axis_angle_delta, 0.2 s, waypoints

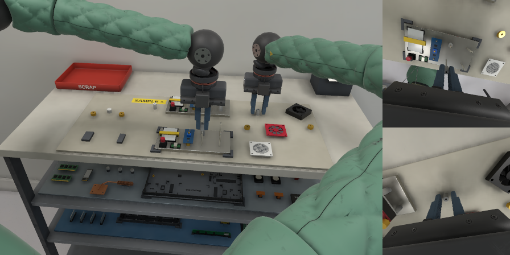R 887 -286 27, 0 0 -100, 15 -99 0, 24. L 672 -145 91, 0 0 -100, 14 -99 0, 10. Camera -11 -280 569, 79 19 -58, 24 -97 1

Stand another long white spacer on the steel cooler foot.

left position: 0.0 0.1 -0.5; rotation: -0.88 -0.39 0.29 0.1; gripper: 0.0
